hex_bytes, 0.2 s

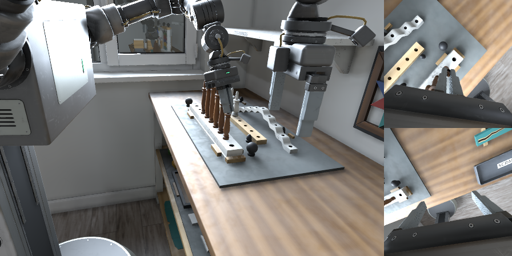R 172 152 410, 0 100 0, 8 0 -100, 110. L 120 257 736, 25 94 -24, -70 0 -71, 8. Base. Camera 1187, 1 41 91, 100 -3 0

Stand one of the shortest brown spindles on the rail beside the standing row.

800800800800800800000801801809806806804C92800800800
